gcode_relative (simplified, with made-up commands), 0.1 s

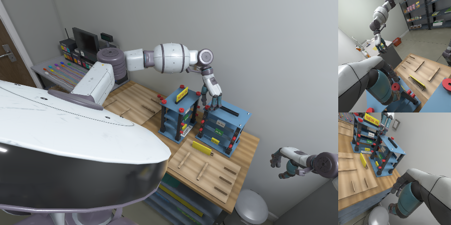R 732 -244 196, 1 0 -100, 67 74 1, 31, tips 22 32 153, 33 84 154, 9 83 154. L 764 189 271, -1 0 -100, 12 99 0, 28, tips 21 -33 153, 33 -80 154, 9 -82 155. Base. Camera 68 -180 890, 54 51 -67, 72 -69 5

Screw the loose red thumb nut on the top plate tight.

T1 G91 G1 X0.0 Y0.0 Z0.0 A0.0 B0.0 C0.0 S30.7
T2 G91 G1 X-0.3 Y0.0 Z0.2 A0.1 B0.1 C8.9 S34.2
T2 M100 (thumb) -0.2 -1.8 0.1
T2 M100 (middle) 0.0 1.3 0.8
